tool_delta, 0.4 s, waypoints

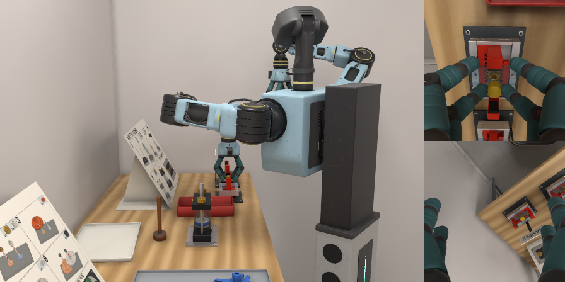R 271 179 1740, 0 100 0, -64 0 -77, 112, tips 19 -66 131, 19 66 131, -19 66 131, -19 -66 131. L 59 435 1556, 0 100 0, -100 0 0, 31, tips 18 24 131, 19 -24 131, -19 -15 132, -19 15 132. Base. Camera 522, 0 19 98, 100 1 0

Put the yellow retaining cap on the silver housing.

R500499500500500500500 L500500504500500499499t500500500i500501500m500515494r500486494 B500500500
